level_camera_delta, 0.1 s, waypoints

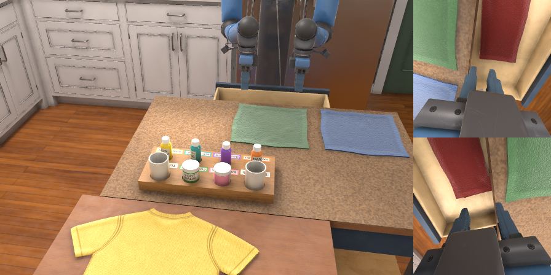R 148 681 1365, -1 99 -11, -15 -11 -98, 50. L 353 679 1332, -1 99 -10, 16 10 98, 22. Base. Camera 1541, 0 57 82, 100 1 0

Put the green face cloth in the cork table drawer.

R495502475498499500500 L497502475500499500508 B500500500
